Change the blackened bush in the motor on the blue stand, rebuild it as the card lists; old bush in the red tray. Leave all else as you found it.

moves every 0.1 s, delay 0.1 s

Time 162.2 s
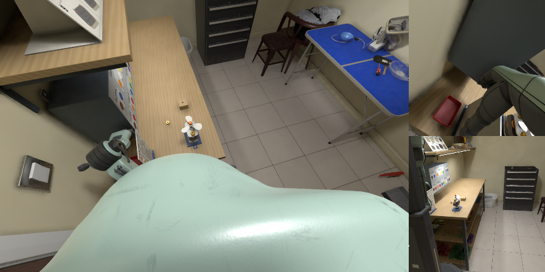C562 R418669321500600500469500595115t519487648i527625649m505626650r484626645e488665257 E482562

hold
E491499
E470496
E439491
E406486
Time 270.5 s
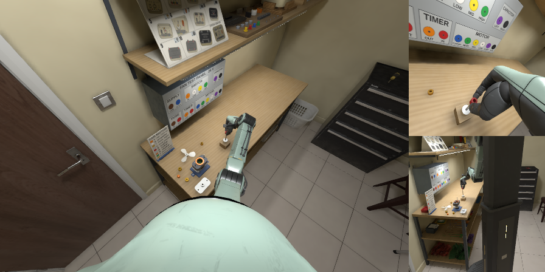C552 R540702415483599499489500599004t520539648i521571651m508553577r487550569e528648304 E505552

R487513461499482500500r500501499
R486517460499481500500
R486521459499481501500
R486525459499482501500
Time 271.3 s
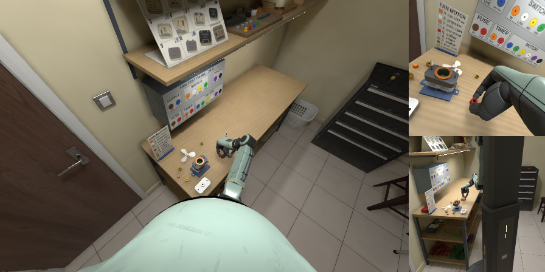C552 R529721380487599490438499578004t520539648i521571651m508554576r487551568e524660286 E505552

R493542480499487500500
R496536489499492500500
R498527496500497500500
R500518499500499500500
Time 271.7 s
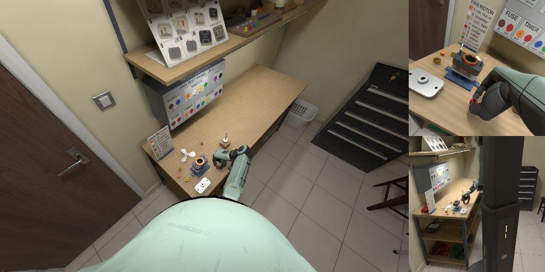C552 R526738372488598487426500567004t520539648i521571651m508554576r487551568e525659287 E505552

R500510500
R500504501
R500501500
hold
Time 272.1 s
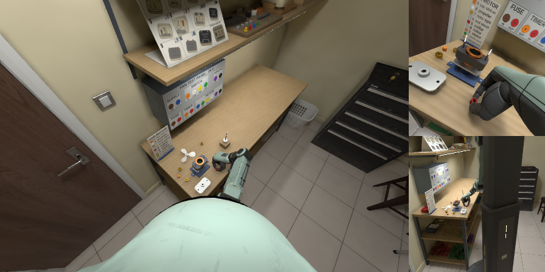C552 R526742372489598487426500567004t520539648i521571651m508554576r487551568e526658289 E505552

hold
R500500500500499500500t500507498i501492497
Rt500502499i500497499
Rt500499500i500501500
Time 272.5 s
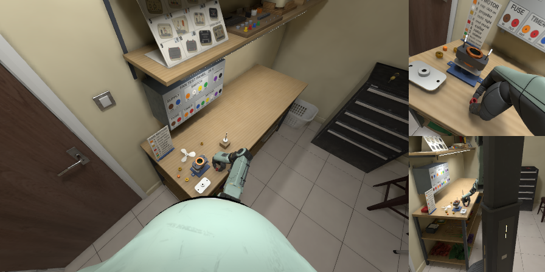C552 R526742372489598487425500566005t520538648i521571650m508554576r487551568e526658289 E505552

hold
Ri500501500
Rt500499500i500501500
Rt500497500i499503500
R500498500t500493500i499509499m500499503r500499503
R500490500t500490500i499511499m500497505r500497507
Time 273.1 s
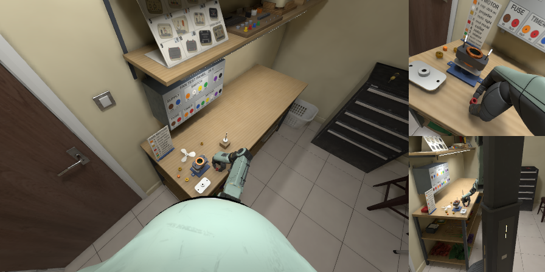C552 R526742372489598487425500566009t520536648i521574651m508554576r487551568e526658289 E505552

R500481501t500489500i499511499m500499509r500497508
R499474508501500500500t500489500i499510500r500499507
R498468516502500499500t500489500i499510500m499501507r500500505
R494461519503500497500t500488500i500511500
